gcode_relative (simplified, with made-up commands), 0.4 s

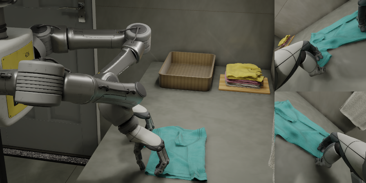R 611 -142 18, 0 0 -100, 100 1 0, 31, tips 15 27 134, 25 74 135, 6 74 135, -12 75 131. L 534 33 18, 0 0 -100, -90 -43 0, 31, tips 15 -27 134, 25 -74 135, 6 -74 135, -11 -75 132. Base. Camera 810 -1219 726, -20 90 -38, 98 22 0

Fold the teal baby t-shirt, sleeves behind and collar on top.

T1 G91 G1 X-0.6 Y0.7 Z-3.3 A0.0 B0.0 C0.0 S31.4
T1 M100 (ring) 0.0 -1.1 0.0
T2 G91 G1 X0.0 Y-0.6 Z-2.9 A0.0 B0.0 C0.0 S30.9
T2 M100 (thumb) 0.4 -1.5 0.8
T2 M100 (index) 0.8 0.3 1.0
T2 M100 (middle) 0.0 0.1 0.8
T2 M100 (ring) 0.0 3.1 0.0
